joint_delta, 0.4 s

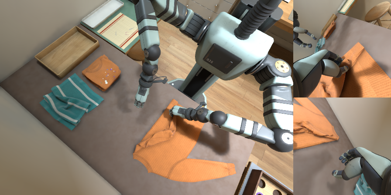R joints 137 43 37 123 37 12 -36, 489 -191 904, 0 -1 -100, 96 29 0, 36, tips 12 15 105, 18 64 105, 3 63 106, -11 64 103. L joints 89 32 77 116 39 8 -91, 397 -16 810, 1 -4 -100, -20 98 -4, 1, tips 15 -36 103, 17 -50 105, 3 -48 105, -11 -45 102. Torso joints 664. Base. Camera 711 -55 1616, -33 -18 -93, -61 79 7

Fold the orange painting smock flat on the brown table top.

R500500500500500500500501t500500500i500500500m500500500r500500500 L496500495499495498488499t500486494i500511496m501504498r500500500 B500500500
